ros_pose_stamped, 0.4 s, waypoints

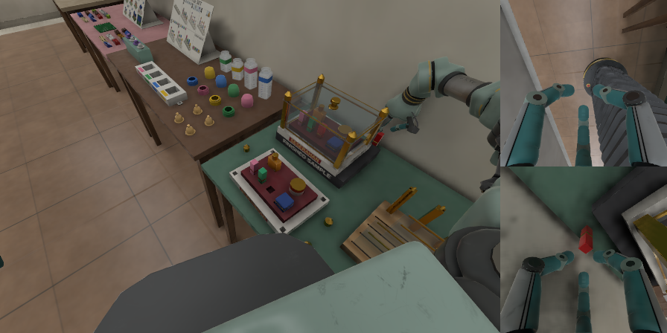R 488 -697 110, 23 -16 -96, 76 64 8, 35, tips 0 -25 147, 22 13 146, -22 13 147. L 299 344 273, 0 0 -100, 67 -74 0, 34, tips 0 25 146, 21 -13 147, -22 -13 147. Base. Camera 93 -26 635, 58 -21 -79, -34 -94 0
right_pose: {position: {x: 0.4877, y: -0.6965, z: 0.1103}, orientation: {x: 0.421, y: 0.896, z: -0.024, w: 0.141}}
right_gripper: {position: 0.0347}
right_thumb: {thumb_x: 0.0000, thumb_y: -0.0253, thumb_z: 0.1465}
right_index: {index_x: 0.0218, index_y: 0.0126, index_z: 0.1465}
right_middle: {middle_x: -0.0220, middle_y: 0.0129, middle_z: 0.1465}
left_pose: {position: {x: 0.2987, y: 0.3439, z: 0.2726}, orientation: {x: 0.933, y: 0.361, z: 0.000, w: 0.001}}
left_gripper: {position: 0.0342}
left_thumb: {thumb_x: 0.0000, thumb_y: 0.0252, thumb_z: 0.1463}
left_index: {index_x: 0.0215, index_y: -0.0126, index_z: 0.1468}
left_middle: {middle_x: -0.0218, middle_y: -0.0129, middle_z: 0.1467}
base: {forward: 0.0000, left: 0.0000, turn_left: 0.000}

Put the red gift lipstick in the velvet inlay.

right_pose: {position: {x: 0.4864, y: -0.6950, z: 0.0627}, orientation: {x: 0.409, y: 0.901, z: -0.027, w: 0.140}}
right_gripper: {position: 0.0349}
right_thumb: {thumb_x: 0.0000, thumb_y: -0.0261, thumb_z: 0.1467}
right_index: {index_x: 0.0226, index_y: 0.0133, index_z: 0.1471}
right_middle: {middle_x: -0.0222, middle_y: 0.0131, middle_z: 0.1466}
left_pose: {position: {x: 0.2987, y: 0.3440, z: 0.2725}, orientation: {x: 0.933, y: 0.361, z: 0.000, w: 0.001}}
left_thumb: {thumb_x: 0.0000, thumb_y: 0.0253, thumb_z: 0.1462}
left_index: {index_x: 0.0214, index_y: -0.0126, index_z: 0.1469}
left_middle: {middle_x: -0.0217, middle_y: -0.0129, middle_z: 0.1467}
